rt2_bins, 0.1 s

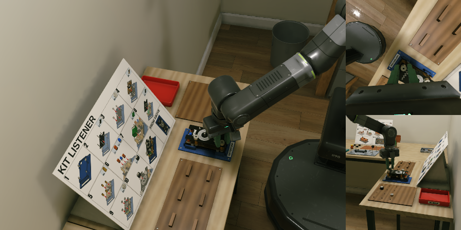R 366 -423 67, 0 0 -100, 70 -71 0, 22. Camera 978 -239 995, -55 -31 -78, -41 91 -8

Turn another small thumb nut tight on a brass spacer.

0 128 128 128 129 127 174 204
